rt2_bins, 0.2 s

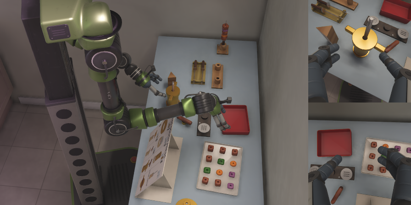R 551 -180 944, 49 -8 -87, -17 -99 0, 74, tips 0 -46 145, 12 45 147, -12 45 146. L 322 109 892, 71 3 -71, 6 -100 2, 82, tips 0 50 146, 12 -49 147, -12 -49 147. Base. Camera 89 -1247 2409, 9 64 -76, 98 -18 -3

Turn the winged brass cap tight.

0 128 128 128 128 128 128 105 128 128 128 128 128 128 128 128 128 134 126 134 125 145 149 87 128 128 128 128 128 128 128 128 128 128 128 128
